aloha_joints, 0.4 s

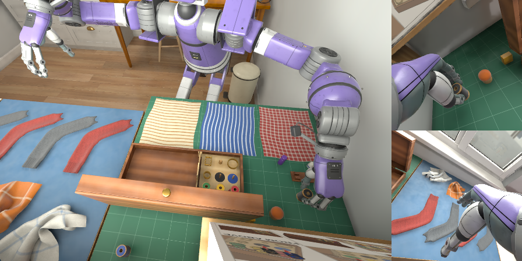R joints 129 69 -54 114 -99 98 -139, 497 -295 1038, 0 0 -100, 100 0 0, 96, tips 15 -12 123, 21 106 124, 4 106 125, -13 107 122. L joints 87 81 -43 86 67 -62 25, 557 540 855, 3 2 -100, -94 -34 -4, 20, tips 15 -29 124, 24 -63 125, 6 -64 125, -10 -42 56. Torso joints 271. Base. Camera 818 304 1379, -55 -21 -81, -36 93 0
[1.522, 1.407, -0.756, 1.498, 1.177, -1.082, 0.436, 0.21, 0.015, -0.029, 0.124, 0.024, -0.063, 0.125, 0.006, -0.064, 0.125, -0.010, -0.042, 0.056, 2.254, 1.201, -0.947, 1.988, -1.731, 1.711, -2.431, 1.00, 0.015, -0.012, 0.123, 0.021, 0.106, 0.124, 0.004, 0.106, 0.125, -0.013, 0.107, 0.122, 0.271, 0.000, 0.000, 0.000]

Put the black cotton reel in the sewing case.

[1.481, 1.449, -0.739, 1.639, 1.336, -1.033, 0.246, 0.06, 0.017, -0.044, 0.119, 0.022, -0.055, 0.123, 0.006, -0.057, 0.122, -0.010, -0.042, 0.056, 2.254, 1.201, -0.947, 1.988, -1.731, 1.711, -2.431, 1.00, 0.015, -0.012, 0.123, 0.021, 0.106, 0.124, 0.004, 0.106, 0.125, -0.013, 0.107, 0.122, 0.271, 0.000, 0.000, 0.000]
